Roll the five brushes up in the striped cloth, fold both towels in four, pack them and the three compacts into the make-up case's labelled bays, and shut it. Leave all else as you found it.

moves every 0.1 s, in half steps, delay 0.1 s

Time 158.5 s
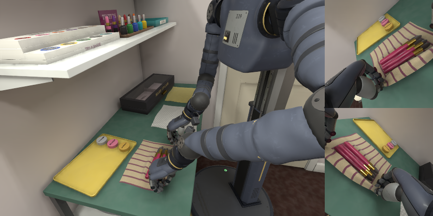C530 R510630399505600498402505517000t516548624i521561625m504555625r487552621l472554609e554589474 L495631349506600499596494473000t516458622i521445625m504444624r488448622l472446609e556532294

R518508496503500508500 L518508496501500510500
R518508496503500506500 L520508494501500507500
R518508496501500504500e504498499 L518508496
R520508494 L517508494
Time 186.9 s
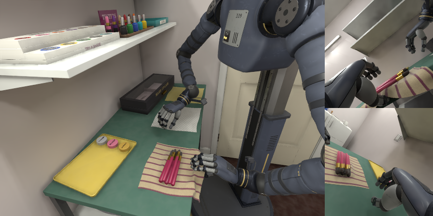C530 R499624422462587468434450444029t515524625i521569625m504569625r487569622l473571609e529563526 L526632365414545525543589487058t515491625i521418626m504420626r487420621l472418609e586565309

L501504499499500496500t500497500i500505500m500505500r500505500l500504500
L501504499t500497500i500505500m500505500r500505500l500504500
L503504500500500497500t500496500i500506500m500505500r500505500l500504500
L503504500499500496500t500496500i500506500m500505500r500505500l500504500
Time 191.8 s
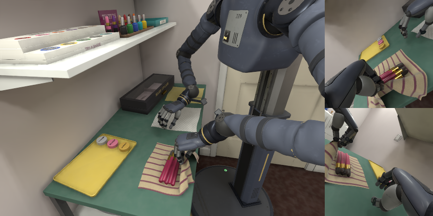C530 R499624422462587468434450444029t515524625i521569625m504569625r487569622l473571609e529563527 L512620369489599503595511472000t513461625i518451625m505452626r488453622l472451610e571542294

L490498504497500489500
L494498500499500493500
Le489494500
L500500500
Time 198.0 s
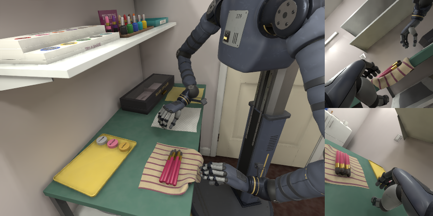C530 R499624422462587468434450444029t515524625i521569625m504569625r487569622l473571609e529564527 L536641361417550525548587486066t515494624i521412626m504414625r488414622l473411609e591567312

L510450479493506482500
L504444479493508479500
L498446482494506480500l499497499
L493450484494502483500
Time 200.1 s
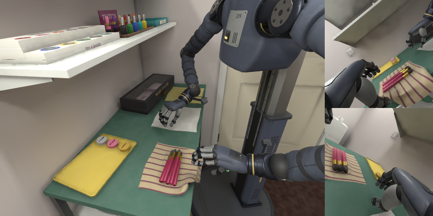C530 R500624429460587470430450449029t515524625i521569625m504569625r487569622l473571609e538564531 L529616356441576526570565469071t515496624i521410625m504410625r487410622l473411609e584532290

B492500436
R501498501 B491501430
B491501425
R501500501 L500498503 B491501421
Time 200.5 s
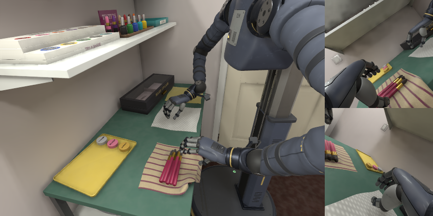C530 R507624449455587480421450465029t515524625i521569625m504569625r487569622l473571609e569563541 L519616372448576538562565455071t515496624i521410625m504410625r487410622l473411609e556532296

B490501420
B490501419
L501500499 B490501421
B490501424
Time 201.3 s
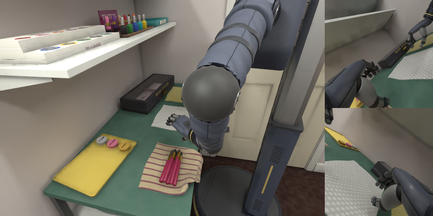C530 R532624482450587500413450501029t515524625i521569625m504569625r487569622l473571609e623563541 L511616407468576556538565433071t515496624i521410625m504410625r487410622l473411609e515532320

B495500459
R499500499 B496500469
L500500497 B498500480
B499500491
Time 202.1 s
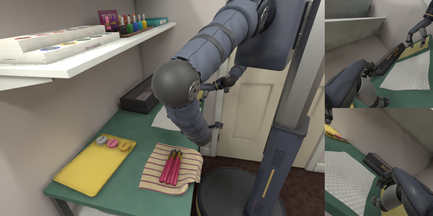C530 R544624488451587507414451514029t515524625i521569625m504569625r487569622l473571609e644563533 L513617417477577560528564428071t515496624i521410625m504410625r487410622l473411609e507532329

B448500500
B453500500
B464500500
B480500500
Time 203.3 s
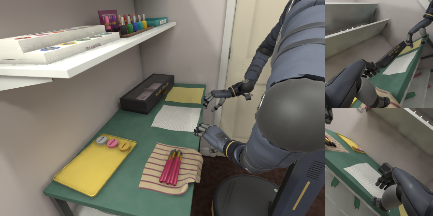C530 R557624458450586500414450500029t515524625i521569625m504569625r487569622l473571609e648564519 L538616382468576556539565434071t515496624i521410625m504410625r487410622l473411609e544531296

R500500500 B491499578
L501500499 B491499578
B491499575
R500500500 B491499571
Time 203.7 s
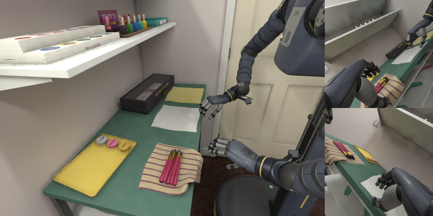C530 R549624436452587487416450478029t515524625i521569625m504569625r487569622l473571609e619564517 L549616358455576546554565446071t515496624i521410625m504410625r487410622l473411609e581531274

B492499564
B493500555
L499500501 B495500543
B496500531
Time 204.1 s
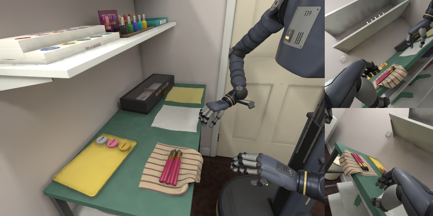C530 R547624419455587479422450463029t515524625i521569625m504569625r487569622l473571609e602564512 L562616342447576537563565456071t515496624i521410625m504410625r487410622l473411609e606531266

R500500503 L497500503 B498500519
hold
R500500503
hold
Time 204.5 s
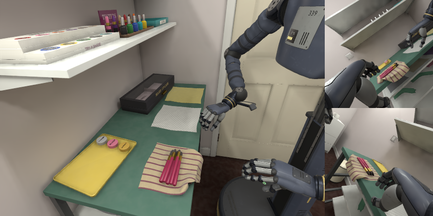C530 R547624415456587476424450459029t515524625i521569625m504569625r487569622l473571609e599564511 L565616339445576534565565460071t515496624i521410625m504410625r487410622l473411609e611532265

hold
hold
R500498492499504504500t500498500i500502500m500503500r500502500l500502500 L492500503503502503500t500502500i500498500m500498500r500498500l499496499
R500496483497508511500t500490500i500511500m500511500r500511500l500510500 L482500507504502507500t500505500i500495500m500495500r500495500l499494498
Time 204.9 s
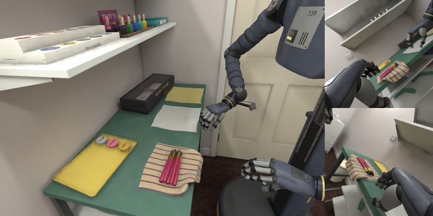C530 R547624415455586477424450460029t515524625i521569625m504569625r487569622l473571609e599564510 L565616339445576535565565460071t515496624i521410625m504410625r487410622l473411609e610532266

R500494475496512518500t500482500i500519500m500516500r501513501l500519499 L472500511507502510500m500496500
R497492469496514521500t500481500i500519500m500517500r500518500 L465498513510504513500
R497492466494516523500m500512500r500513500 L462498513510504516500
R497492466494518523500m500507500 L462500516509504514500
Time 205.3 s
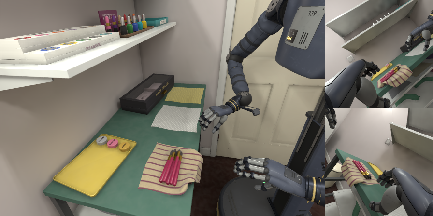C530 R546622410444580478427440467060t515509625i521586626m504583625r488583622l472588609e602570505 L559616342441571540559571462080t515501624i521406625m504406625r487405622l472405607e609535267

R500494466494516523500i500501500 L462500516510506513500
R500492466494516523500 L462500516510506513500
R497492466494516523500e505532441 L462500516510504516500
R498492465494516523500e503530438 L462500516510504516500
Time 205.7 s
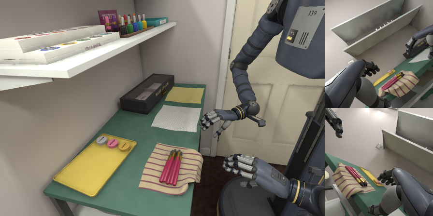C530 R545620403429569483435427478072t515503625i521591626m504590625r487591622l472590608e605578493 L551616345436561547550579465080t515501624i521406625m504406625r487405622l472405607e606541270

R498494465494516523500e505528435 L460500514510504513500
R498494465494516523500e507524431 L460498514510504513500
R496492465494518523500 L463498514510504513500
R497492466494516523500 L463500514509504514500
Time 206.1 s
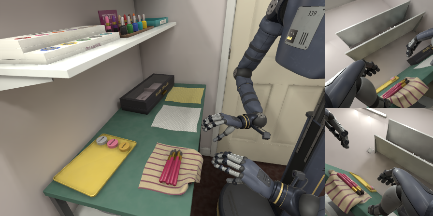C530 R544618396417555489446417489072t515503625i521590626m504590625r487591622l472590608e606584480 L542615349432551553540586470080t515501624i521406625m504406625r487405622l472405607e602548274

R497494469494514520500 L466502514509504514500
R497494472494512517500 L470500513509504511500
R498494479496510513500 L476500510506502508500
R500498486499508510500 L484500507503502506500
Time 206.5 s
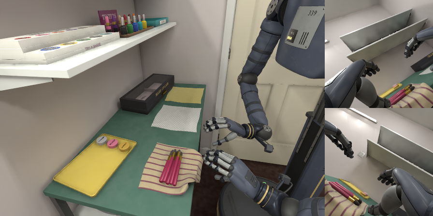C530 R543616389409540498460408498072t515503625i521590626m504590625r487591622l472590608e607587463 L534615352429539559530592475080t515501624i521406625m504406625r487405622l472405607e598555280

R500500494 L493500504
hold
L500498500
hold
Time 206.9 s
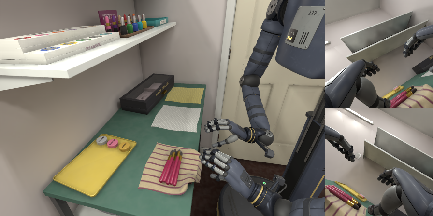C530 R543615388407537500463407500072t515503625i521590626m504590625r487591622l472590608e607587461 L533615353429537560528593476080t515501624i521406625m504406625r487405622l472405607e597555280

L500500500
R500508500e497510500 L500508500e499508499
R500522500e497524500 L500524500e499524499
R500538500e500538500 L500538500e500538500
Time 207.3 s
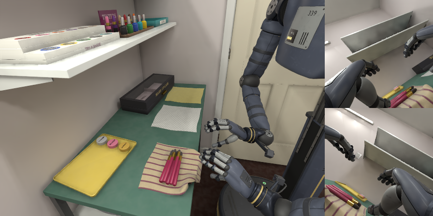C530 R543616388407537500463407500072t515503625i521590626m504590625r487591622l472590608e607588461 L533615353429538559529593476080t515501624i521406625m504406625r487405622l472405607e597556280

R500550500e500542497 L500550500e499548504
R500552500e501544496 L500552500e499550504
R500548500e500544497 L500548500e500548503
R500544500e501544499 L500544500e500544500
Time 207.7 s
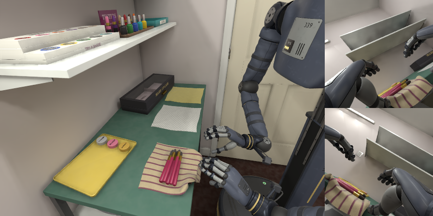C530 R543626388407537500463407500072t515503625i521590626m504590625r487591622l472590608e607597461 L533625353429537560528593476080t515501624i521406625m504406625r487405622l472405607e597565281

R500542500e500542500 L501542501e500542500
R500542500e500542500 L501542501e500542500
R500540500e500542500 L500540500e500542500
R500534500e499542504 L500534500e500538497
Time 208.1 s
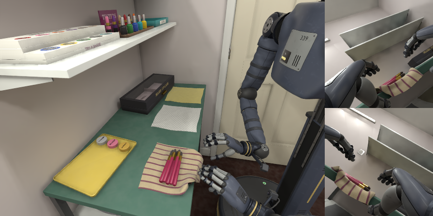C530 R543635388407537500463407500072t515503625i521590626m504590625r487591622l472590608e607606460 L533635353429537560528593476080t515501624i521406625m504406625r487405622l472405607e597575281

R500522500e499536507 L500522500e501528493
hold
hold
hold
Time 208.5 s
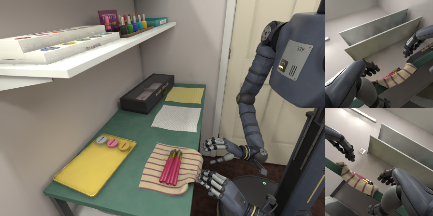C530 R543640388407538500462407500072t515503625i521590626m504590625r487591622l472590608e607613461 L533640353429538560529593476080t515501624i521406625m504406625r487405622l472405607e597580280

hold
hold
R500502497 L499502501
R497502494 L497500506
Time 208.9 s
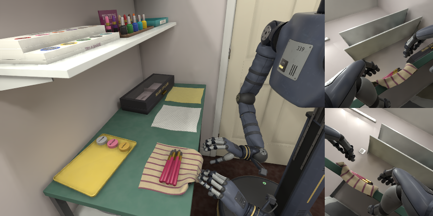C530 R543640388407537500463407500072t515503625i521590626m504590625r487591622l472590608e607612461 L533640353429537559529593476080t515501624i521406625m504406625r487405622l472405607e597580280

R494502494500498500500 L496500507
R491502494 L493500507500502500500
R491502492500498500500 L493502507
R491500492 L494500509
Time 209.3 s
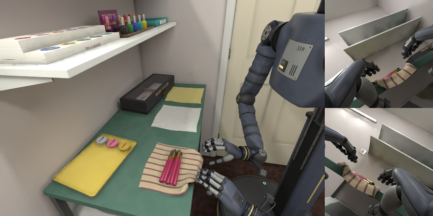C530 R542641386407537499463407499072t515503625i521590626m504590625r487591622l472590608e606612460 L531640354429537560528593475080t515501624i521406625m504406625r487405622l472405607e596581281

R491500492500498500500 L494500509501502499500
R491500494 L494500509
R491502494500498500500 L494500509
R490502493 L493500507
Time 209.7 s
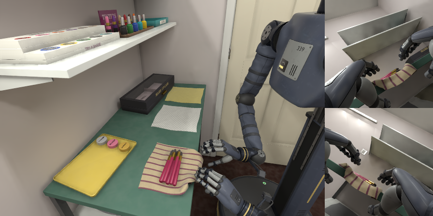C530 R540641385407537498463407499072t515503625i521590626m504590625r487591622l472590608e605612459 L530640356430538561529593476080t515501624i521406625m504406625r487405622l472405607e595582282

R490500493 L493500507500502500500
R491500494499498499500 L493500507
R491500494 L493500507
R491500494500498500500 L493500507
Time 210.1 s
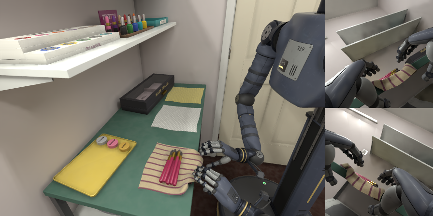C530 R538641383408538496462407499072t515503625i521590626m504590625r487591622l472590608e603612457 L529640357431538562528593475080t515501624i521406625m504406625r487405622l472405607e594582283

R489500494 L493500507500502500500
R489500494 L493500507
R489500494500498500500 L493500507500502500500
R490500496 L493500507
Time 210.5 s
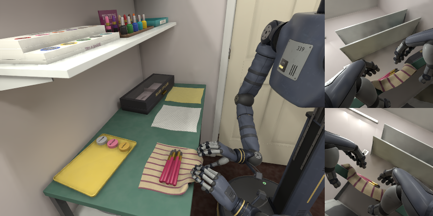C530 R536641382407538496462407498072t515503625i521590626m504590625r487591622l472590608e603612456 L527640359431538562528593475080t515501624i521406625m504406625r487405622l472405607e593582283

R490500499 L493500507
R490500499 L493500507500502500500
R487500499500498500500 L493500507
R487500499 L493500507
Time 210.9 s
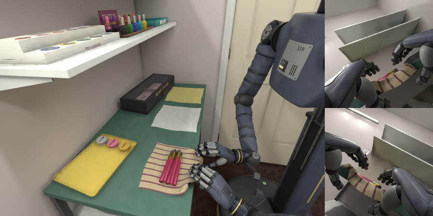C530 R533641381407538495462407498072t515503625i521590626m504590625r487591622l472590608e601611456 L526640360432537563528593475080t515501624i521406625m504406625r487405622l472405607e592583284

R489498500 L492498506
R490498499 L493498504
R489498500500498500500 L493498504500502500500
R489498500 L493498504
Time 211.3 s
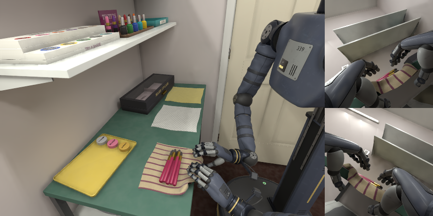C530 R531641381408538494462407498072t515503625i521590626m504590625r487591622l472590608e600611456 L524640361432538563528593475080t515501624i521406625m504406625r487405622l472405607e591583285

R489498500 L493498507
R490496499 L494498506
R492494500 L494494503
R492492500 L494494503
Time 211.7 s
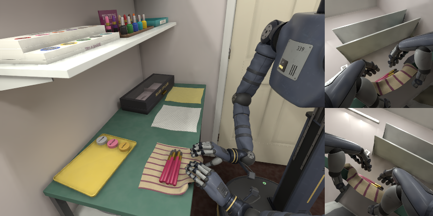C530 R528640381408538494462407497072t515503625i521590626m504590625r487591622l472590608e599610456 L523639363433538564528593475080t515501624i521406625m504406625r487405622l472405607e590584286

R493492501 L497492503
R496490501 L499490501500502500500
R499488501499498501500 L500490500
R500488500 L501490501
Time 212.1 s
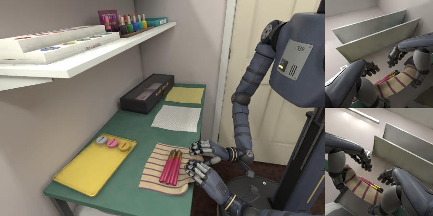C530 R527638381408538493462407497072t515503625i521590626m504590625r487591622l472590608e598610456 L522637363433538564527593474080t515501624i521406625m504406625r487405622l472405607e590583285

R500488500500500500500 L501488501
R500488500 L500488500
R500488500 L499488499
R500488500 L499488499
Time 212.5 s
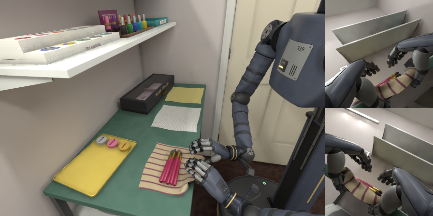C530 R527636381408538493463407498072t515503625i521590626m504590625r487591622l472590608e597610458 L522635363433538564528593474080t515501624i521406625m504406625r487405622l472405607e590581283

R500488500 L500488500
R500488500 L501488501
R501488501 L500488500
R501488501 L500488500
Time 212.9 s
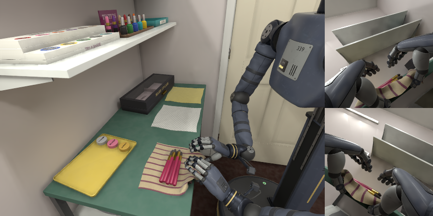C530 R527633381408538493463407497072t515503625i521590626m504590625r487591622l472590608e597610459 L522632363433538564527593474080t515501624i521406625m504406625r487405622l472405607e591580282

R500488500 L500488500
R500488500 L500488500
R500488500 L500488500
R500488500 L499488501
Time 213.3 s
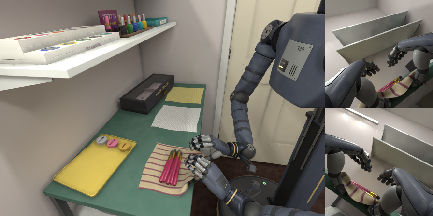C530 R527631381408538493463407498072t515503625i521590626m504590625r487591622l472590608e597610460 L522630363433538564527593474080t515501624i521406625m504406625r487405622l472405607e591578281

R500488500 L499488501
R500488500 L500488500
R500490500 L500488500
R500490500 L500488500
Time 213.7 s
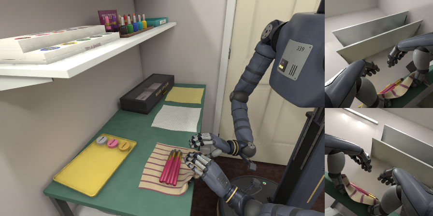C530 R527628381408538493463407498072t515503625i521590626m504590625r487591622l472590608e597610461 L522627363433538564528593474080t515501624i521406625m504406625r487405622l472405607e591577280

R500490500e492496506 L500488500
R500490500 L500488500
R501490501 L499490501
R500490503 L499490501
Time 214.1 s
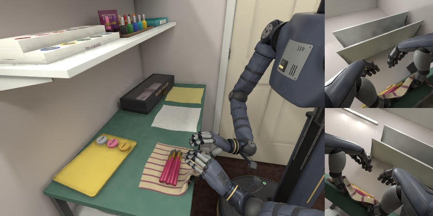C530 R527626381408538493463407497072t515503625i521590626m504590625r487591622l472590608e596609462 L522625363433538564527593474080t515501624i521406625m504406625r487405622l472405607e591576279

R499492501 L497488500
R497492500 L497488500
R499492501 L496488501
R497492503 L496488501
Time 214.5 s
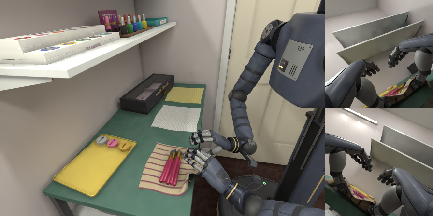C530 R527624381408538493463407497072t515503625i521590626m504590625r487591622l472590608e596609463 L521622363433538564528593474080t515501624i521406625m504406625r487405622l472405607e592574278

R497494503 L493490501
R497494503 L493490501
R497494503 L493490501
R496494501 L496490501
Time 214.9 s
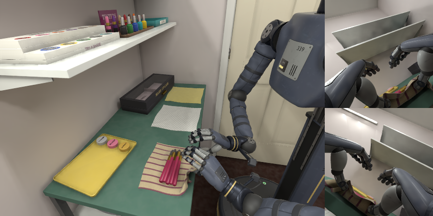C530 R526623382408538493463407498072t515503625i521590626m504590625r487591622l472590608e595609463 L520620363433538564527593474080t515501624i521406625m504406625r487405622l472405607e591573278

R496496501 L496492501
R499496501 L496494501
hold
hold
